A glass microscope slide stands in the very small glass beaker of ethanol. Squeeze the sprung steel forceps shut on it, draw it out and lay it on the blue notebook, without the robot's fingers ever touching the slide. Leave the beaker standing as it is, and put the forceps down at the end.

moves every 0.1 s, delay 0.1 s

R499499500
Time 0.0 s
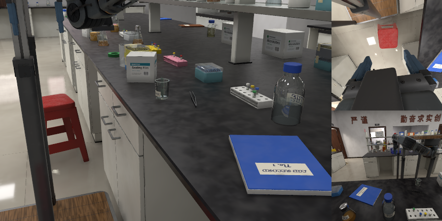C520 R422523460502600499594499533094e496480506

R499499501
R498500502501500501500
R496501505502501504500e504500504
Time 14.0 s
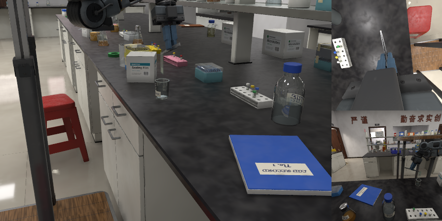C520 R505542519512594468406500466008e504484627

R504496484499504496500
R508493472498506493500
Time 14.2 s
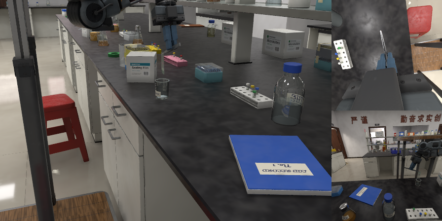C520 R506542516514593467405503469008e506484624

R511491462498509490500e521504467
R513490454498511488500e526511460
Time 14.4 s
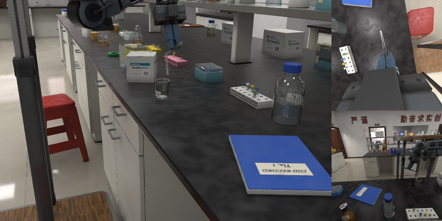C520 R509540508518592465404509475008e510484617

R514489451497511486500
R514489450497511486500
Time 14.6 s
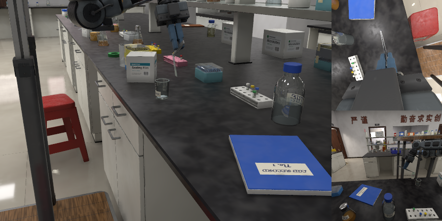C520 R512538497524589461403518483008e516485607

R514488449496512486500
R514488449496512486500e510496461
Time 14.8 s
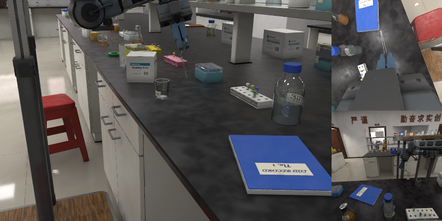C520 R516536484530584455405530493008e519485598

R514489449497512485500e508495462
R514492450497512485500e507499463
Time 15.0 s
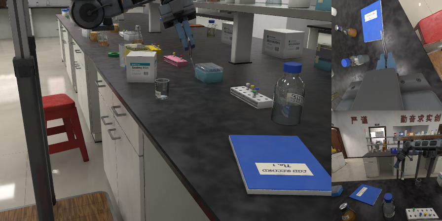C520 R519534472534580451408540501008e520484590

R514497452496511486500e507506465
R513506453496511487500e508513467
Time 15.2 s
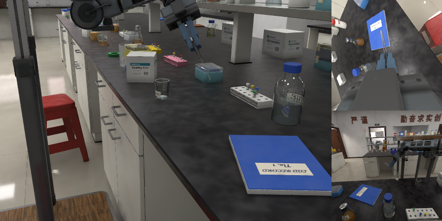C520 R522534465537576447412547505008e522485582

R512515454497511487500e508518467
R512520456497511487500e507522468
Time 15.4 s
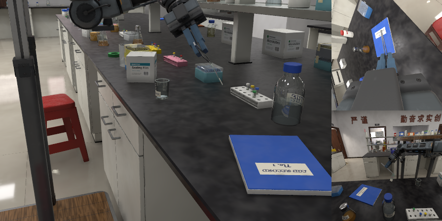C520 R525539452540571441419557513008e524489574

R512523457497510487500e506525469
R512525457497510488500e504525469
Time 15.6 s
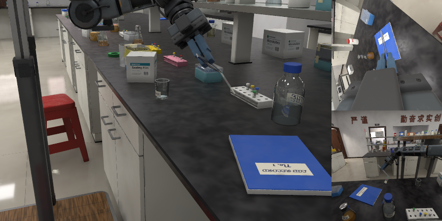C520 R528543445541567438424562517008e525494567

R511525456497511488500e503526471
R511524457497511487500e501527469
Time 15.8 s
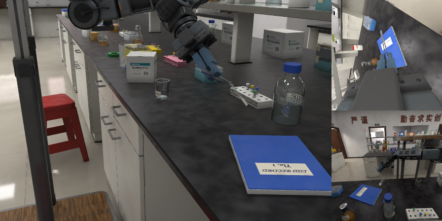C520 R531550432541561432433571523008e525499560

R511525457497510487500e500529471
R511525457497510488500e498530471
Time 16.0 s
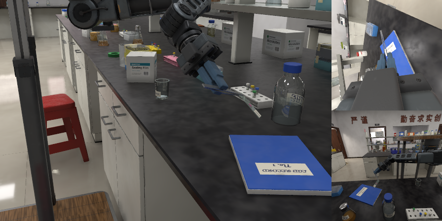C520 R534556423542556428442577526008e525505553

R510525459497510488500e496528472
R508524465497509490500
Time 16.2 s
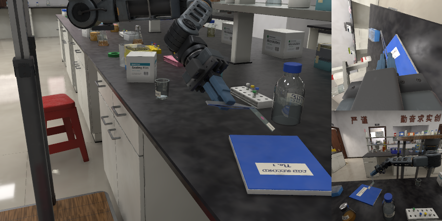C520 R535560416541552425448581528008e524511546

R507522473498507492500
R505519484499504495500
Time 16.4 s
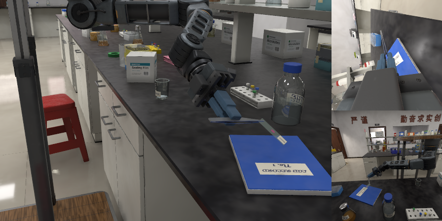C520 R537565409539549422455584530008e523516542

R502516493499502497500
R500511498
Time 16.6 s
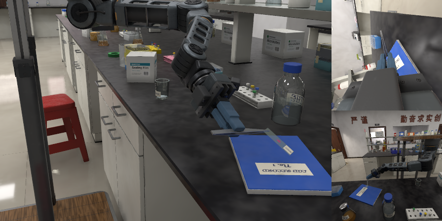C520 R538569407539547421457585530008e523520540

R499506500
R499501501
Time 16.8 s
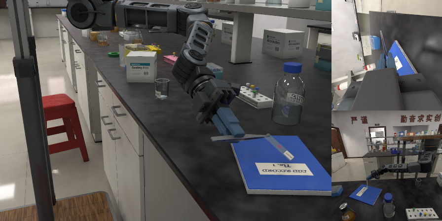C520 R538571407539547421458586530008e523521540

hold
hold
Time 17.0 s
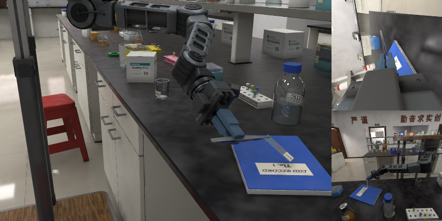C520 R538571407539547421458586530008e523522540

hold
hold
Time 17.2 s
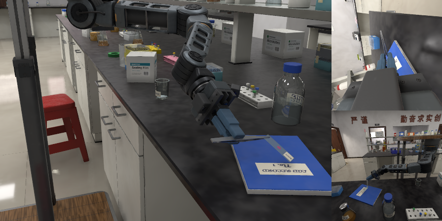C520 R538571407539547421457585530008e523522540

hold
R499498502
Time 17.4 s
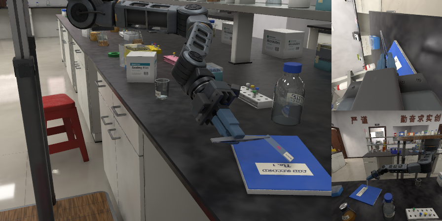C520 R538571407539547421457585530008e523522540

hold
hold
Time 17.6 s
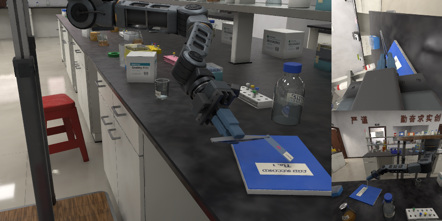C520 R538571408539547421457585530008e523522541

R499498500
hold
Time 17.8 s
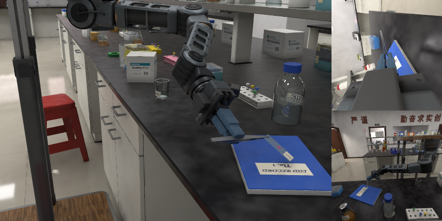C520 R538571408539547421457585530008e523522541

hold
R499500500
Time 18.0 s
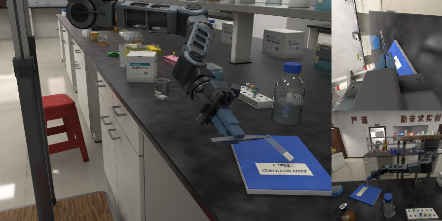C520 R538571408539547421457585530008e523522540

R499501500
R499503501
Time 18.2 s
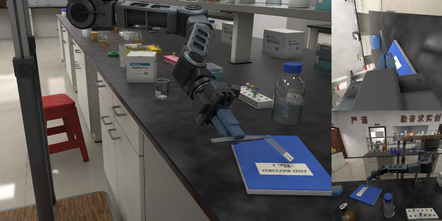C520 R538572408539547421457585530008e523522540

R499505501
R499504500
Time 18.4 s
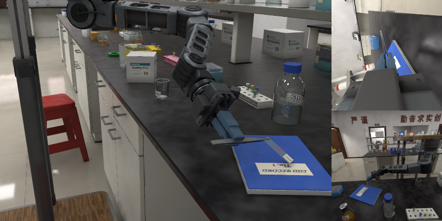C520 R538573408539547421457585530008e523524541

R499502500500500500503
hold
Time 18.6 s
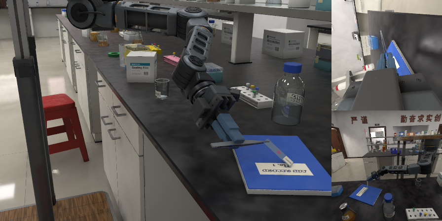C520 R538574408539547421457585530008e522524540

R499500501
R498502500
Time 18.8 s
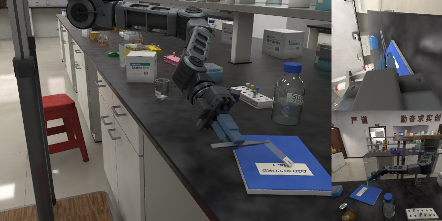C520 R538575408539547421457585530011e522525540

R499504500e500501500
R499506501
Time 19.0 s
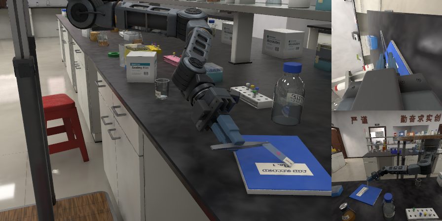C520 R538576408539547421457585530012e522525540

R499508501
R499509500
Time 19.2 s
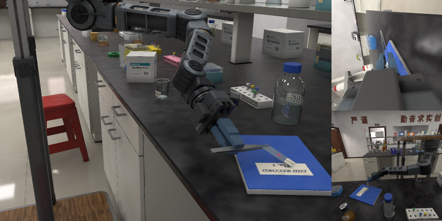C520 R538578408539547421457585530012e522527540

R499510500
R499507501
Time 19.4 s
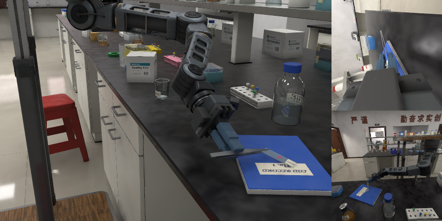C520 R538581408539547421457585530012e522529540

R499505501
hold
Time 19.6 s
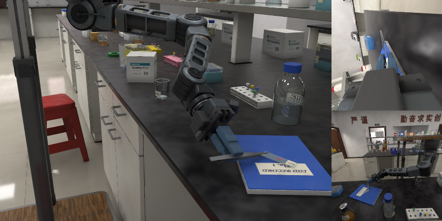C520 R538583408539547421457585530012e522530540

R497499502
R485498512
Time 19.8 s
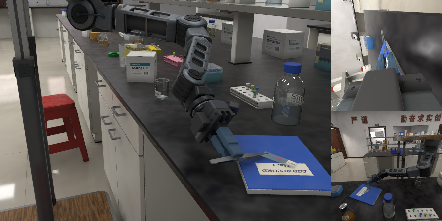C520 R537583408539547421457585530012e522531540

R475499522
R481498516
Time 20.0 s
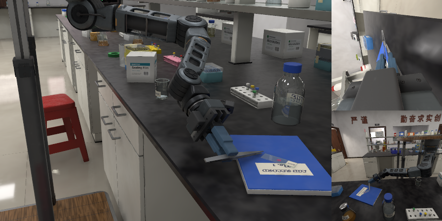C520 R531583414539547421457585530012e523532544

R493498506
hold
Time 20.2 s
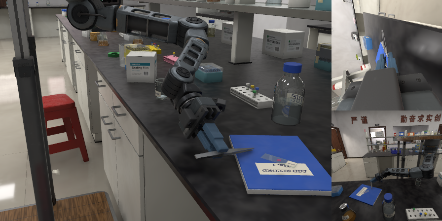C520 R531583414539547421457585530012e523533546

R499498500
hold
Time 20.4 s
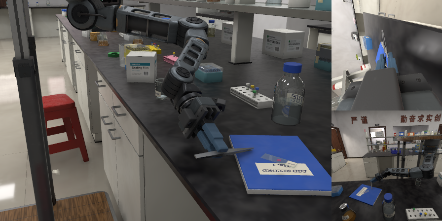C520 R531583414539547421457585530012e523533546

hold
Re500496500
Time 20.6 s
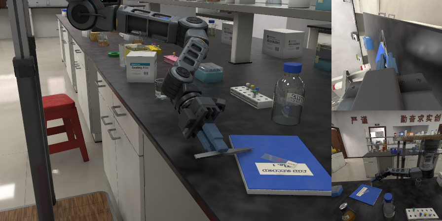C520 R531583414539547421457585530012e523533545

hold
hold
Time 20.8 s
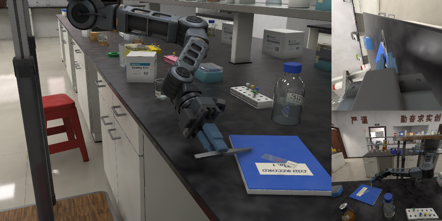C520 R531582414539547421457585530012e523531545

R498500500
hold
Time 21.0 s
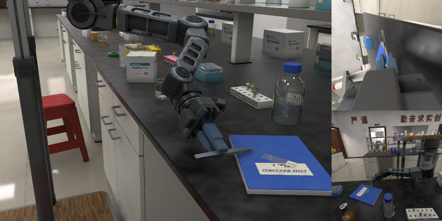C520 R530583414539547421457585530012e523532545

hold
R499493502
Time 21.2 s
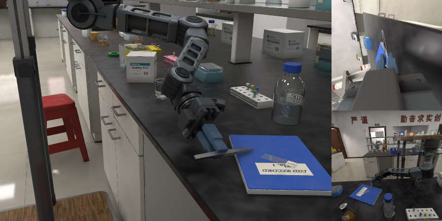C520 R530583414539547421457585530012e523532545

R499489505501499500496
R499486514502497502500
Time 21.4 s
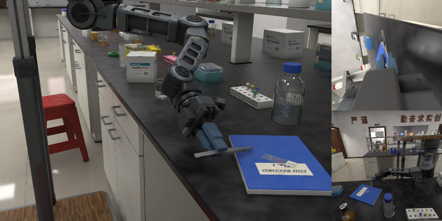C520 R530581415540548421457585530012e523530546

R499486524504495505496
R499487538506493508500e507475522
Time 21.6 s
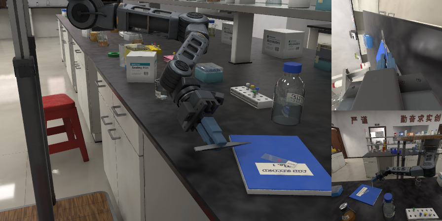C520 R530578422541553425451582531008e525527549

R498491548508491510500e507472528
R498493553509490511500e506473532
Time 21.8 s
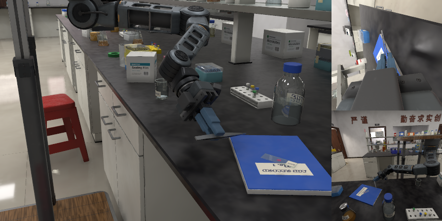C520 R530576430542558430445577532008e526521555

R498494554509490512500
R498494555509489512500
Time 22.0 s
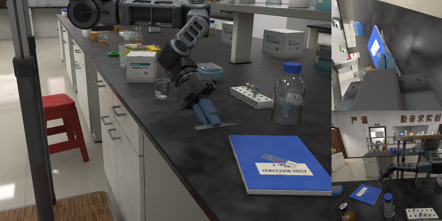C520 R530575442541566437436570532008e527516563

R498494555510489512500e500473532
R497494556510490512500e498472532
